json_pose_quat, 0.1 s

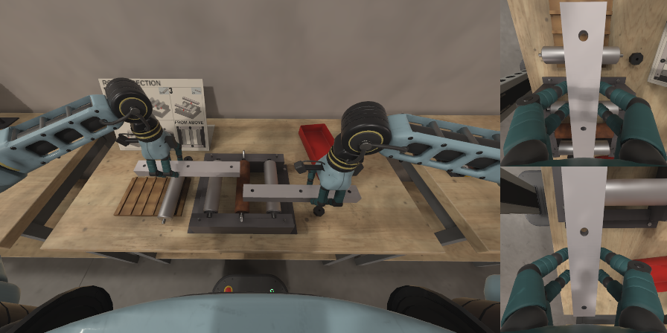R 346 -186 182, 0 1 -100, 100 -1 0, 33, tips 19 -24 130, 19 25 131, -19 25 130, -19 -24 130. L 433 237 181, 1 0 -100, 100 -1 1, 33, tips 19 24 130, 19 -25 130, -19 -24 130, -19 25 130. Base. Head 0 53. Camera 129 0 585, 60 0 -80, 0 -100 0
{"right": {"position": [0.346, -0.186, 0.182], "rotation": [0.004, -0.709, -0.705, -0.002], "gripper": 0.033, "thumb": [0.019, -0.024, 0.130], "index": [0.019, 0.025, 0.131], "middle": [-0.019, 0.025, 0.130], "ring": [-0.019, -0.024, 0.130]}, "left": {"position": [0.433, 0.237, 0.181], "rotation": [0.004, 0.712, 0.702, 0.003], "gripper": 0.033, "thumb": [0.019, 0.024, 0.130], "index": [0.019, -0.025, 0.130], "middle": [-0.019, -0.024, 0.130], "ring": [-0.019, 0.025, 0.130]}, "base": [0.000, 0.000, 0.000], "head": [-0.001, 0.918]}

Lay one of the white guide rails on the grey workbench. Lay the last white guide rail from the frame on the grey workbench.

{"right": {"position": [0.348, -0.261, 0.182], "rotation": [0.002, -0.710, -0.704, 0.000], "gripper": 0.018, "thumb": [0.019, 0.004, 0.117], "index": [0.019, -0.018, 0.106], "middle": [-0.019, -0.018, 0.106], "ring": [-0.019, 0.017, 0.107]}, "left": {"position": [0.379, 0.302, 0.182], "rotation": [-0.002, 0.712, 0.702, -0.002], "gripper": 0.018, "thumb": [0.019, -0.003, 0.118], "index": [0.019, 0.017, 0.108], "middle": [-0.019, 0.017, 0.108], "ring": [-0.019, -0.016, 0.107]}}
